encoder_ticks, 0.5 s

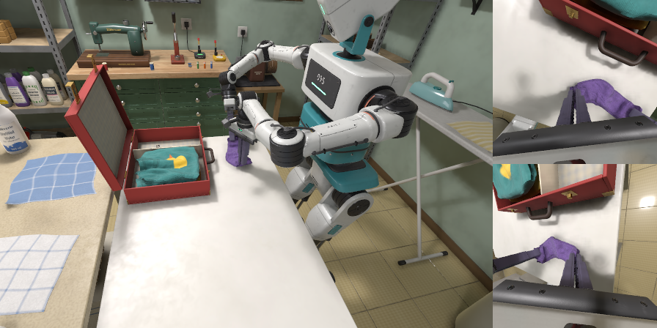R joints 61 72 -77 114 102 -59 44, 385 -211 40, 1 53 -85, -19 -83 -52, 4. L joints 80 5 -92 94 -101 88 119, 378 -48 38, 0 1 -100, 49 -87 0, 6. Torso joints 344. Base. Camera 618 729 681, -24 -74 -63, -96 26 7
2741,2870,1167,3346,3213,1371,2547,4,2955,2108,1000,3122,904,3050,3401,6,344,0,0,2048

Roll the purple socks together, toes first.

2740,2870,1167,3346,3214,1373,2547,0,2942,2115,988,3127,890,3038,3402,0,344,0,0,2048
